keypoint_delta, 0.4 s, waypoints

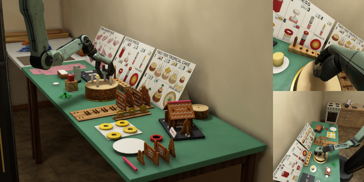R -191 744 2520, 2 100 8, 99 -3 16, 19, tips 19 37 148, 31 75 150, 8 75 149, -13 51 69. Base. Camera 855, 0 32 95, 100 0 0

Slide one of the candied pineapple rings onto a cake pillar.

R500490500491501499509500502t500496500i500506500m500504500r500498509
